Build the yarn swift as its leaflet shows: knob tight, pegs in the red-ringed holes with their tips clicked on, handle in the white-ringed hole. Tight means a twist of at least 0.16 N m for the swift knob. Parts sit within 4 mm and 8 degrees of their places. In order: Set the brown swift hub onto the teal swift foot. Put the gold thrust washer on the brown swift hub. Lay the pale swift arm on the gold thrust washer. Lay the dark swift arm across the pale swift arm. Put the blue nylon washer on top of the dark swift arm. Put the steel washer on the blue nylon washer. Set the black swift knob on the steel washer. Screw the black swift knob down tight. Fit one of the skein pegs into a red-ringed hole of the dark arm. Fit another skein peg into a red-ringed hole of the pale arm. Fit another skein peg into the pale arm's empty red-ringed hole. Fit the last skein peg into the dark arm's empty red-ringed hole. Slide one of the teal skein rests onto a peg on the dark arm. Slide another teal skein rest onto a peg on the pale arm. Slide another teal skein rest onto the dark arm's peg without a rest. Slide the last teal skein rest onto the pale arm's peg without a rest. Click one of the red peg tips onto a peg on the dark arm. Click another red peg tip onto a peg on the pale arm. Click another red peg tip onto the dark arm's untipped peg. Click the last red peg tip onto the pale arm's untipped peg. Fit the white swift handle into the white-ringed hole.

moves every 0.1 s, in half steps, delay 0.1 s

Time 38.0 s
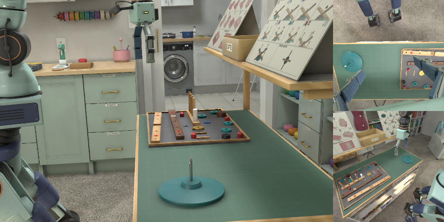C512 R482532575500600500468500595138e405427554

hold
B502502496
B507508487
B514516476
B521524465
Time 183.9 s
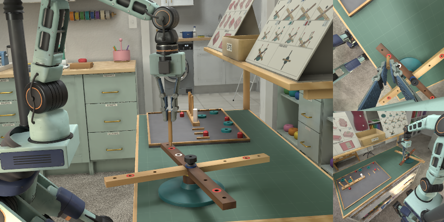C512 R502569540500600500598500479011e423470564

R504502498
R504502495
R503502496
R502502499
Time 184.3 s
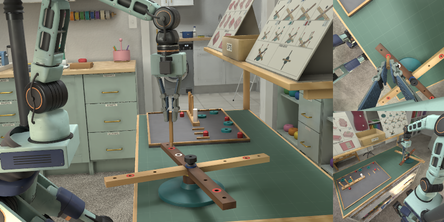C512 R503569540500600500598500479011e423471563

R500508500
R500514500
R500518500
R500520500
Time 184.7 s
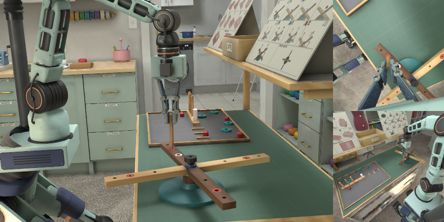C512 R503571540500600501598500479011e424471563

R499518503497500499500
R498514505495500498500
R497508504
hold
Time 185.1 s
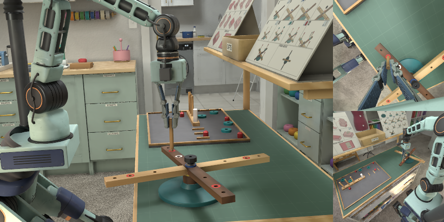C512 R502575541501600498598499479011e424471563

R500504500
hold
hold
R497510504497500499500
R497518508493500499500
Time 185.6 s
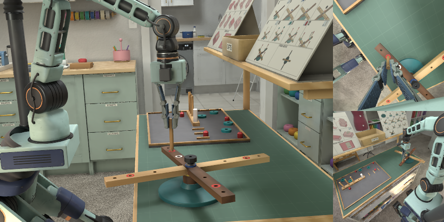C512 R502575541501600498598499479011e424471563

R497520508493500499500
R498518505496500500500
hold
hold
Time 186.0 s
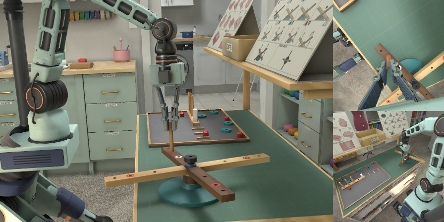C512 R502577542502600493598496479011e423470565

hold
R501500497505500502500
R501490493508500503500
R502486490511500503500
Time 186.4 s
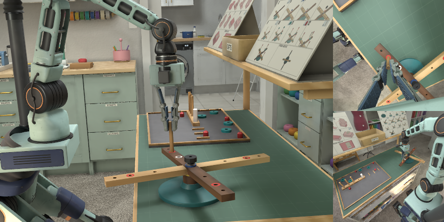C512 R502577542502600494598497479011e423470565

R502486490508500503500
R504492494505500502500
R502496499500500500517
hold
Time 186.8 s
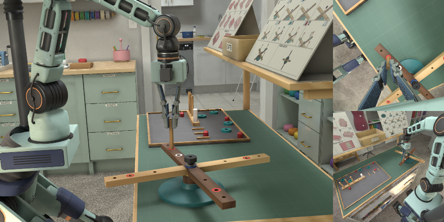C512 R502574540500600501598501479011e425471562

hold
R500500500500500500500
R500498500
R500480500
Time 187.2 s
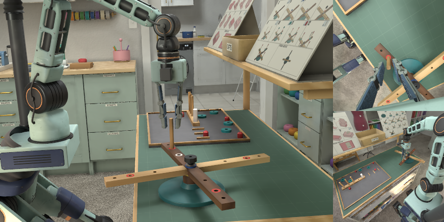C512 R502574540500600500598500479028e425471563

R500458504500498500500
R499444521498492501500
R499442541498486501500
R499462568496476502500
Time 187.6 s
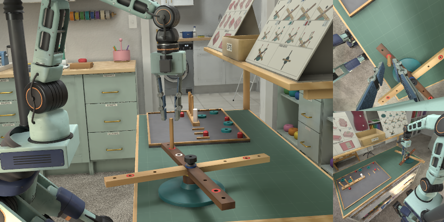C512 R502567542500600500598500482028e422470564

R502488587494470501500
R505510598494466501500
R506520600496464500500
R512522602496464500500
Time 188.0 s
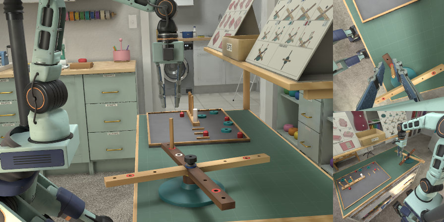C512 R503563562500600495600500506028e419469570

R514520603495464498500
R518516601495464498500e521504505
R520514600495464498500
R524512600495464498500
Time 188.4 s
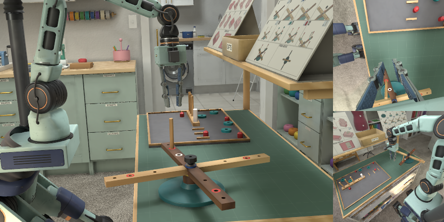C512 R505567581502600491595501530028e421469572

R523510603495462496500
R524508600495462496500
R523506598495464496500
R524508600495464496500
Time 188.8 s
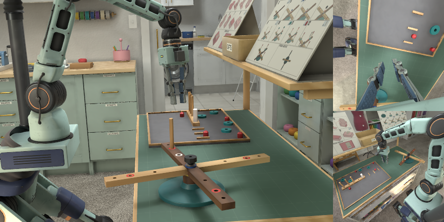C512 R509569603507599488583501555028e430472575

R522506601497464495500
R521506599497464495500
R520504600497464495500
R520506600497464495500e542526530
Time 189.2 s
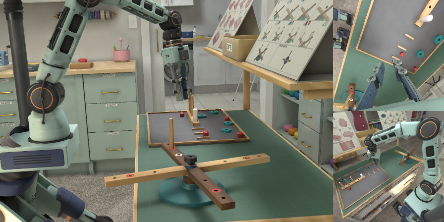C512 R515570628514598487562501578028e441477583

R521506599498464492500e541528531
R521506602498462492500
R519506603499462494500
R518508601499464494500
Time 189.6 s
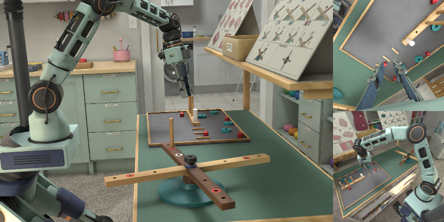C512 R518572650522597490539501592028e450484592

R519510603499464494500
R518510601500464491500
R518512601500462491500
R519514603501462493500
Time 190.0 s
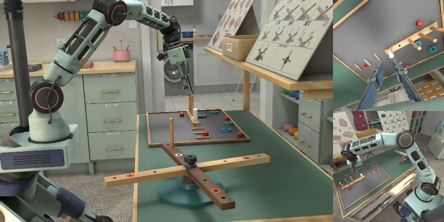C512 R522573669527596495516501599028e455490600

R519516598503464492500e527546544
R515514578504472494500
R509510554502480495500
R506504529
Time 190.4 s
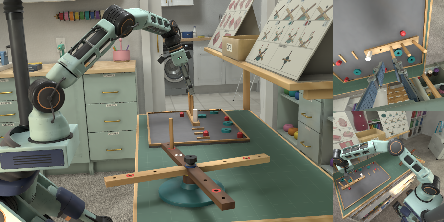C512 R525577689532595503490500600028e460500611

hold
hold
hold
R498514501
